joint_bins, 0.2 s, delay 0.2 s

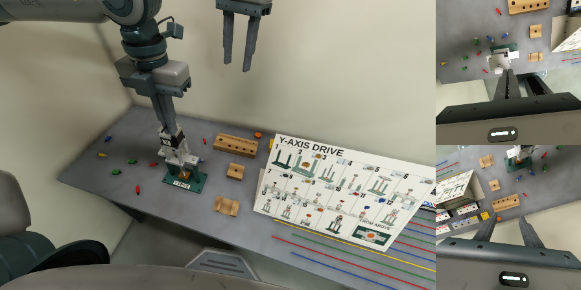R joints 131 3 -120 71 -42 83 89, 624 32 1188, -1 0 -100, 57 82 0, 60. L joints 119 44 -92 132 -62 90 -102, 408 179 1104, -1 1 -100, -16 -99 0, 3. Torso joints 677. Base. Head 9 50. Camera 131 13 1398, 63 10 -77, 15 -99 0

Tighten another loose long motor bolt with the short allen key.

128 128 128 129 128 128 128 120 133 127 132 124 136 133 126 1 128 128 128 128 128 128
